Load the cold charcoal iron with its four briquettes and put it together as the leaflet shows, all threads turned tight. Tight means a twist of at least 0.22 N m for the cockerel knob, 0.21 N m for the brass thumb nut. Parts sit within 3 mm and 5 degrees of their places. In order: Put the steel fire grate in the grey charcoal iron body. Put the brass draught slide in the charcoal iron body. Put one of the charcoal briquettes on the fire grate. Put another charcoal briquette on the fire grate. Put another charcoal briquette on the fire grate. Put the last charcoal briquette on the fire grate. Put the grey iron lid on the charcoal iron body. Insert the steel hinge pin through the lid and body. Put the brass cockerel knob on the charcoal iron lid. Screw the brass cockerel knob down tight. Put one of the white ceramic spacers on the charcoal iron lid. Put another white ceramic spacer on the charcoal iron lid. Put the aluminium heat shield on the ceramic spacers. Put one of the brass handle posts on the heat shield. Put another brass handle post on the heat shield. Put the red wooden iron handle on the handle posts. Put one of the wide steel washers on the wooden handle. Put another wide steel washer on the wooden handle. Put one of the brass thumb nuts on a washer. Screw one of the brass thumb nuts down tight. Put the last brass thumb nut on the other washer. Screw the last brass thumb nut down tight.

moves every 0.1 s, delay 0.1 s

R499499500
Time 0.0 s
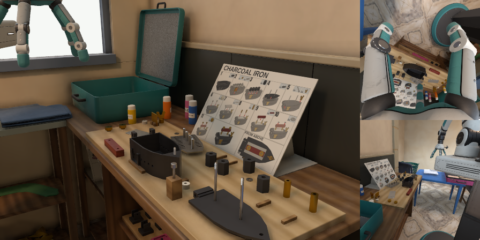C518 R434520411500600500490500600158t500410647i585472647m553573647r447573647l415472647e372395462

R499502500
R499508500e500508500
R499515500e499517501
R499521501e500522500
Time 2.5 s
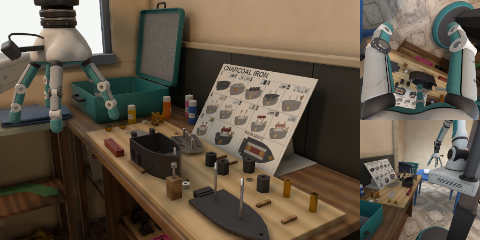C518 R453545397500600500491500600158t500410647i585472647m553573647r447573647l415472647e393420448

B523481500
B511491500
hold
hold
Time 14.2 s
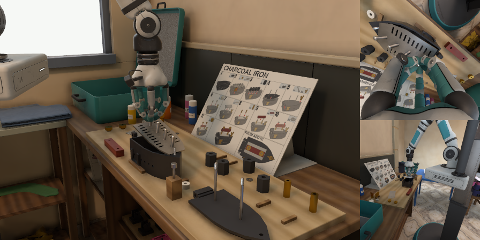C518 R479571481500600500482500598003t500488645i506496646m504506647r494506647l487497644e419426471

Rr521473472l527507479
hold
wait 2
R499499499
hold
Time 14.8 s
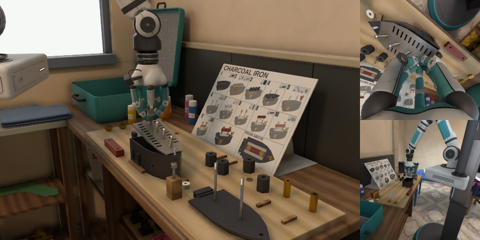C518 R479571481500600500482500598003t500488645i506496646m504506647r494506647l487497644e419426471

R499499499
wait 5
R499499500
R498501501
R498503501
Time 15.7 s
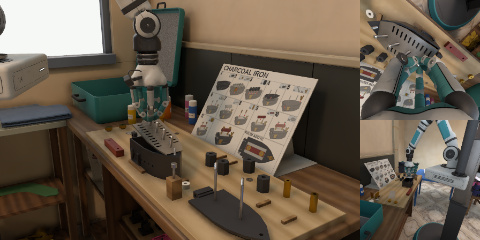C518 R479571481500600500482500598003t500488645i506496646m504506647r494506647l487497644e419426471

R498503501
R498503501
R498503501
R498503501
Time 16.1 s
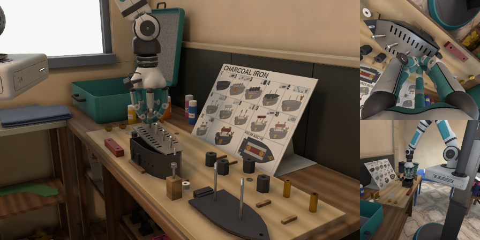C518 R478574482500600500482500598003t500488645i506496646m504506647r494506647l487497644e421427472

R498503500
R498504500
R498504501
R498504501
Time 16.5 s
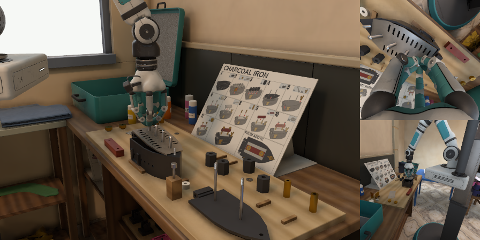C518 R478576483500600499482500598003t500488645i506496646m504506647r494506647l487497644e422428473

R498503500
R498503500
R498504500
R498504500
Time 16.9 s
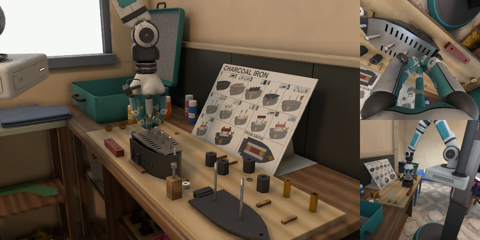C518 R477578484500600499482501598003t500488645i506496646m504506647r494506647l488498644e424429473

R498504500
R498504501
R498503501501500500500
R498501500
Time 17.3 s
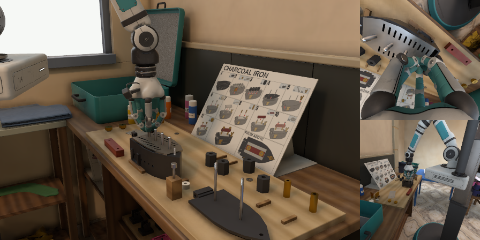C518 R477580484500600499482501598002t500488645i506496646m504506647r494506647l488498644e425430474

R498500499
R499499499
hold
hold
hold
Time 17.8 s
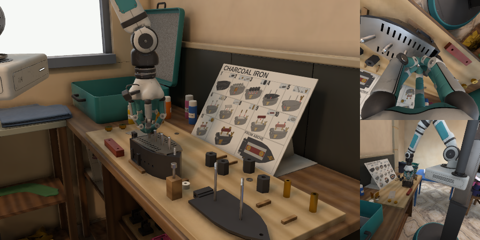C518 R477581484500600500482500598003t500488645i507496646m504506647r494506647l487498644e425431474

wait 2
R499499499t500511494i483506488m489485488r512485488l515504491
Rt500499500i499500500m500499500r500499500l501500500
Ri501500500m500501500r500501500l499500500
Rm500500499r500500499
Rt500497500i504499499m502502498r498503498l497498500
Rt500496500i507498499m504505498r497505498
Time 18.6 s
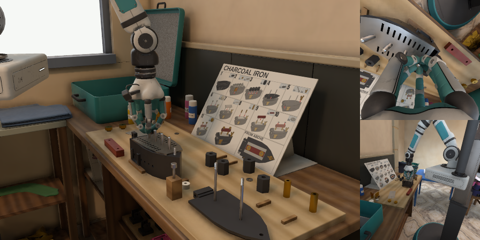C518 R476581484500600500482500598009t500486645i509496647m506509648r492508648l485497645e425431474

Rt500497501i507499500r498505499l498498501
Rt500499501
Rt500501501l500499501
R500499499l501500500
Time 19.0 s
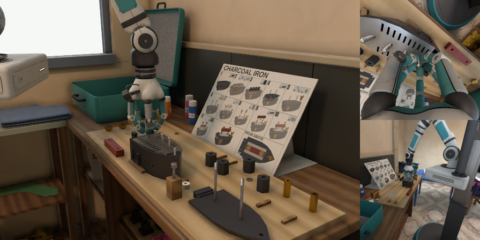C518 R476581484500600500482500598018t500483647i516495647m509514646r490514647l483495646e425431474

Rl501500500
R501499498
R501495498
R500489498500498500500
R499483498500497500500
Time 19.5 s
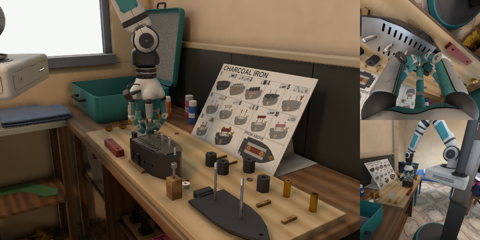C518 R477580484500600500482500598018t500483647i516495647m509514646r490514647l483495646e424430473

R500479497500496500500
R504482492500496500500
R509490485500496500500
R511496482500496500500
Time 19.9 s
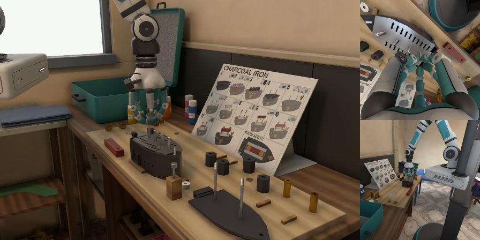C518 R479572482500600500476500597018t500483647i516495647m510514646r490514647l483495646e420427471

R509499484500497500500
R506499489500498500500
hold
hold
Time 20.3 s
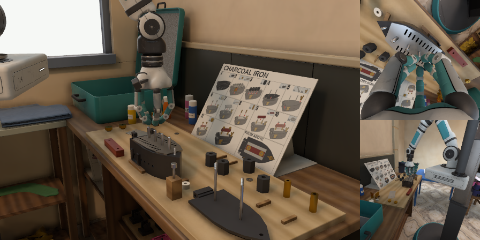C518 R482572476500600500472500596018t500483647i516495647m510514646r490514647l483495646e422428469

hold
hold
hold
hold
R500505499
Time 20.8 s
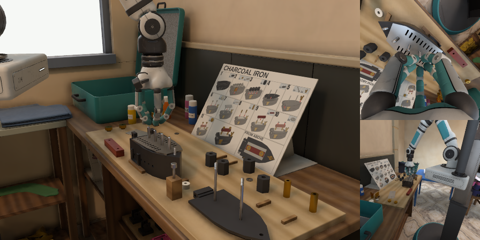C518 R482572476500600500472500596018t500483647i516495647m510514646r490514647l483495646e422428469

R500511499
R499515499
R499515499
R499512499
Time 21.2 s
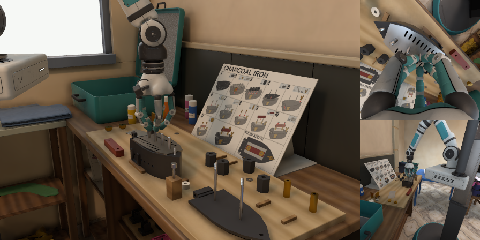C518 R483578476500600500472500596018t500483647i516495647m510514646r490514647l483495646e426431470

R499508499
R499504499
hold
hold
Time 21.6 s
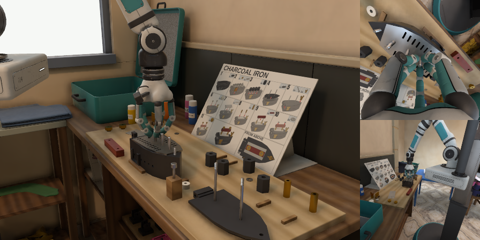C518 R483581476500600500472500596018t500483647i516495647m510514646r490514647l483495646e428432470

Rt500502500i498501500m500499501r501499500
Rt500505500i495502500m498496501r503496500l504501501
Rt500505500i495502500m497496500
Rt500505500i494502499m496495499r503496500l505501500
Rt500505500i494502500m496495500r503495500l506502500
Rt500502500i494502500m497495500r504495500l506502500
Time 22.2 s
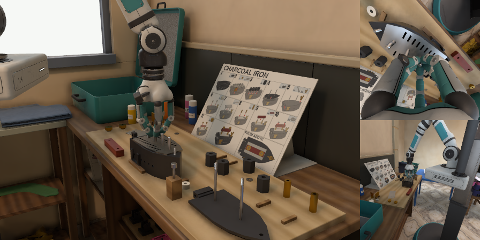C518 R483581476500600500472500596008t500489647i511497647m507510647r493510647l487496647e428432470

R499500499t500500499i498500499m496493501r504495500l507502499
Ri499500498m499498498r501499498l509503500
Rt500512494i484505490m490487489r510487490l515505491
Rt500521488i472509480m483477477r516477479l526509478
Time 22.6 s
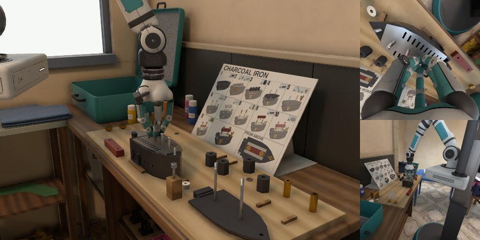C518 R483581476500600500472500596006t500488647i510496648m506508649r494509648l490497650e428432470

Rt500520488i471509480m482476478r516477480l527509476
Rt500518489i474508482m484478480r515478481l526508479
Rl525508480
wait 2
R499494499
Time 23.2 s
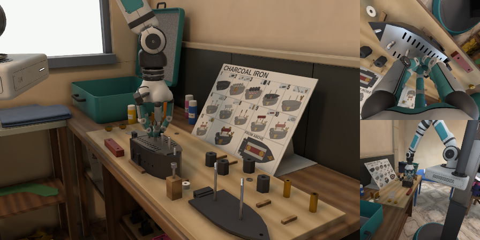C518 R483581476500600500472500596003t500491647i508497647m505508648r494508647l491497648e428432470

R499490500
R498485502500502499500
R497482504500504500500t500519488i473509480m483477479r517477480l527509479
R497485506500505500500t500521486i471509477m482474476r518475477l529510476
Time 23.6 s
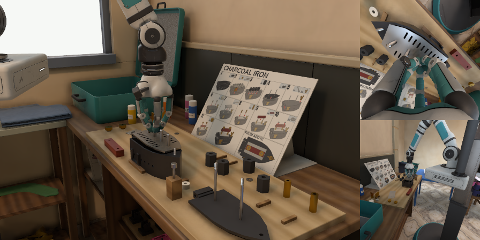C518 R482576477500600500475500597003t500491647i508498647m505507648r494508647l491497648e424429470

R497490506500504500500t500523483i468510473m480472472r520473473l532511472
Rt500524482i467510471m480471470r521471471l533511470
R499497500i467510472l533511471
Rt500524483m479471470
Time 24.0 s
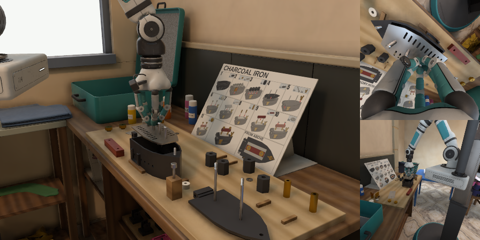C518 R481574479500600500479500598002t500491647i508498647m505507647r494508647l491497647e422428470

hold
hold
hold
hold
hold
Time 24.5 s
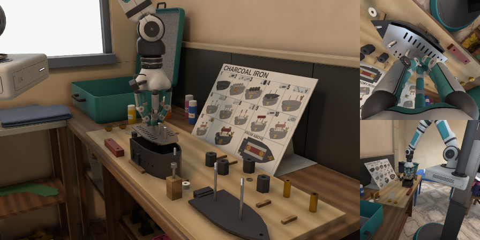C518 R481573479500600500478500598002t500491647i508498647m505507647r494508647l491497647e422428470

R499501499500499500500
R499505499500498500500
R499507498
R500507498
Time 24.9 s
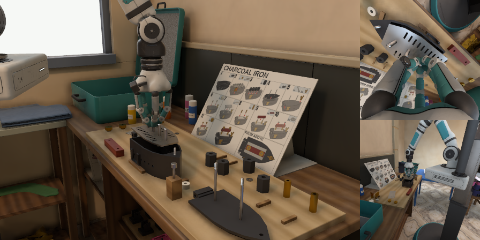C518 R481576479499600500477500597002t500491647i508498647m505507647r494508647l491497647e424429471

R500507498
R500507498m480471470l532512471
R499506498
R499507498
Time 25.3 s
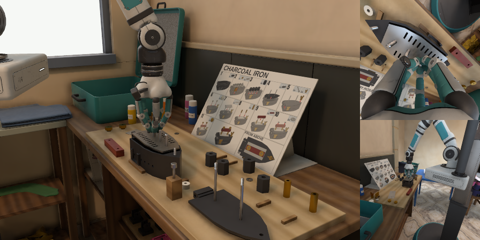C518 R482580479499600500477500597002t500491647i508498647m505507647r494508647l491497647e427431471

R499508498
R499510499
R499514499
R500517499
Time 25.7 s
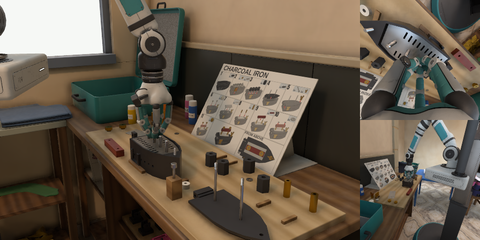C518 R482585478499600500477500597002t500491647i508498647m505507647r494508647l491497647e431435471

R499517499
R499515500
R499511500
R499506500
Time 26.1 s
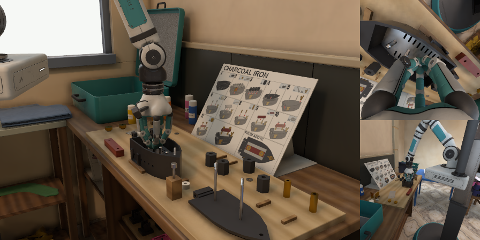C518 R482593479499600500477500597002t500491647i508498647m505507647r494508647l491497647e436439472

R498502500
hold
hold
R499499499
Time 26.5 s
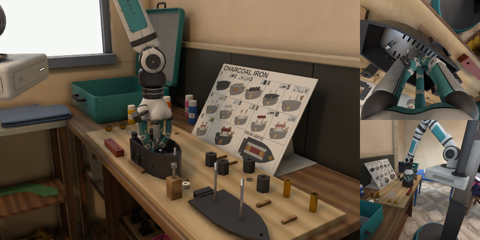C518 R482594479500600500477500597004t500490647i509497647m505508648r494508648l490497648e437440472

R499500499t500518488i474507481m483477479r516477480l526510480
Rt500506496i490503494m494491494r506491494l509504494
Rt500499500i501500500m501500500r499500500l499500500
hold
Rm500500499r500500499
Rt500500499i500500499m500500499r500500499l500500499
Rt500497499i502499499m501502499r499502499l498499499
R499499499t500493499i507497499m504506499r497505499l494498499
Rt500493500i507497499r497505499l494498499
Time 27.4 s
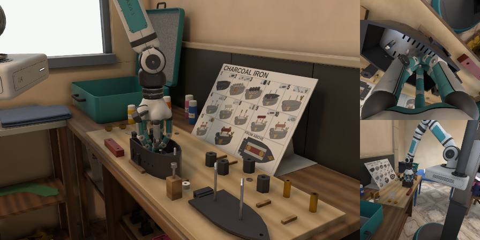C518 R482594479500600500477500597008t500488646i511497647m507510648r492510647l488496647e437440472

Rt500497501i505498500m503503500r498503500l496499500
Ri502499500m501501500l499500500
Rt500501500i502499501
hold
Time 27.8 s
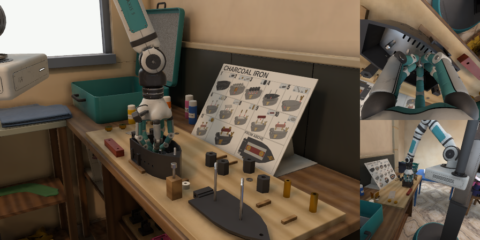C518 R482594479500600500477500597019t500483646i516495647m510514647r490514647l483495647e437440472

Ri502499502
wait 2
Ri502499501
R499495499
R499488499
R499475500i501500500
R499460502500501500500i500501499
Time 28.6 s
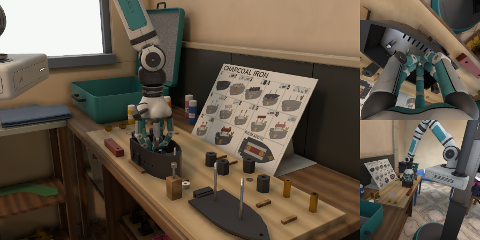C518 R481590479499600500477500597019t500483646i517494647m510514647r490514647l483495647e433436472

R499460515501505501500i499501499
R498474537503511502500
R497488552504517503500
R497496557504520504500
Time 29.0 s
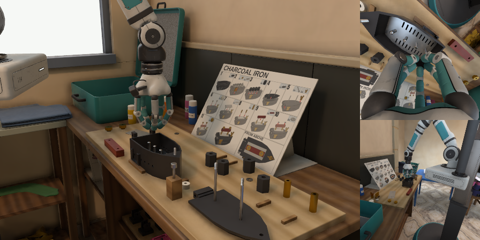C518 R481577490498600503489497599019t500483646i517495647m510514647r490514647l483495647e425431476

R496499558505523505500
R496499558506525506500
R496499557506527506500
R496500557505527507500
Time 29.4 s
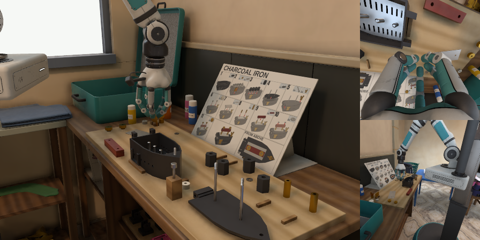C518 R479576516493599511525492597019t500483646i516495647m510514647r490514647l483495647e426434486

R497500558505527508500
R497500558505527509500
R497500557504526509500
R496501557503524509500
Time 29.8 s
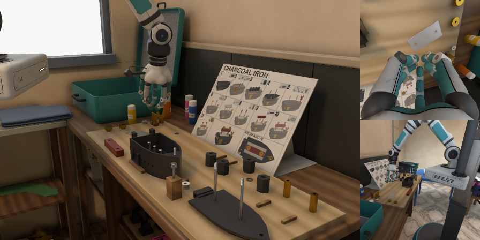C518 R478576542487597520562492578019t500483646i516495647m510514647r490514647l483495647e428440496

R496502556503521508500
R497504553503517507500
R498506541502512505500
R499509525501507503500
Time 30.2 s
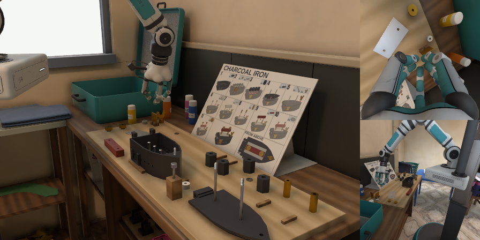C518 R476578567483595527582499557019t500483646i516495647m510514647r490514647l483495647e430447506

R499507511501504501500
R499503502
hold
R499499499501500500500
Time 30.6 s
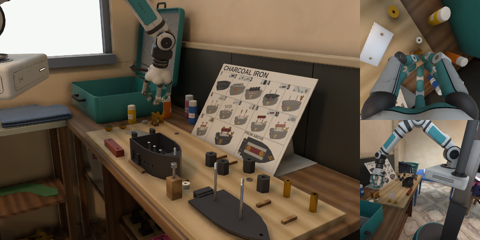C518 R476580571482594528585500553019t500483646i516495647m510514647r490514647l483495647e430450508

hold
hold
Ri506498500l494498500
hold
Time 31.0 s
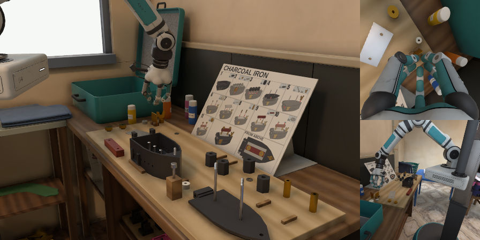C518 R476581572482594529585500553019t500483646i517495646m510514647r490514647l483495646e430450508

Ri506498500l494498500
Ri506498500l494498500
Ri507498500l493498500
Ri508497501l492497501
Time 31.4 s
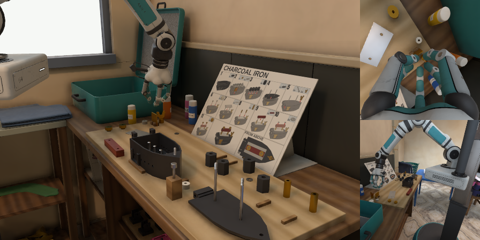C518 R476581571482594529585500553019t500483646i524493646m510514647r490514647l476492646e430450508

Ri509497501l491497501
Ri509497501l491497501
Ri509497501l491497501
Ri509497501l491497501
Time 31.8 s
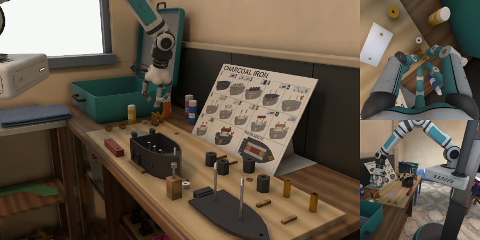C518 R476580572482594529585500553019t500483646i536489648m510514647r490514647l464489648e430450508

Ri509497500l491497500
Ri509497500l491497500
R500501499i504498500l496498500
R500509499500501500500i505498500l495498500
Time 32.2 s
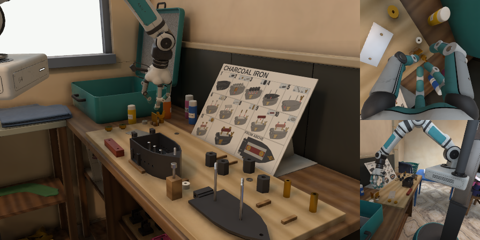C518 R476581572482594529585500553019t500483646i545485648m510514647r490514647l455485648e431450508

R500517499500502500500i505498500l495499500
R499525499l495499500
R499528499i505499500l496499500
R499523499i504499500l496498500
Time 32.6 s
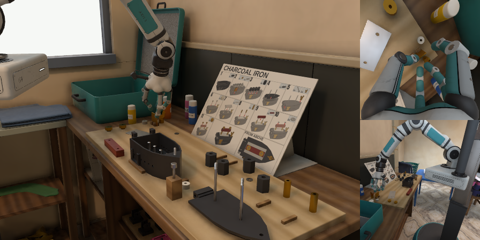C518 R477591572482594529586500551019t500483646i550484648m510514647r490514647l450484648e434456511

R499514499i504499499l496498499
R499506498i504499499l496499499
Ri504499499l496499499
Ri505498499l495499499
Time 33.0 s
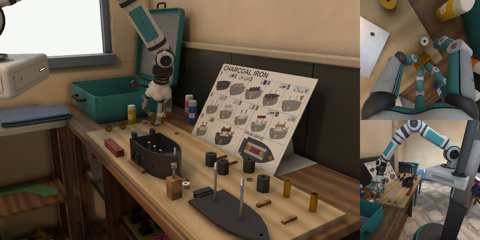C518 R477596571483594529586500551019t500483646i554483647m510514647r490514647l446482647e435459512

hold
Rt500505500i502499500m498498500r502498500l498499500
Rt500506499m496495497r504495497
Rt500507498m496495497r504495497
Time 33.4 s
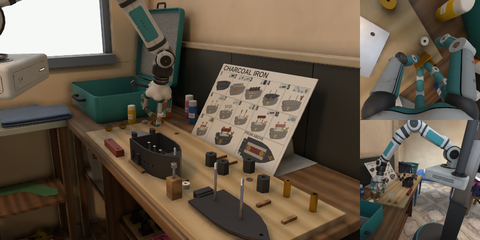C518 R477596571483594529586500551013t500487646i558481647m509512646r491512646l442481647e435459511

Rt500508496m496495497r504495497
Rt500508496m496495496r504495496
Rt500507497m496495497r504495497
Rt500506498m496495496r504495496
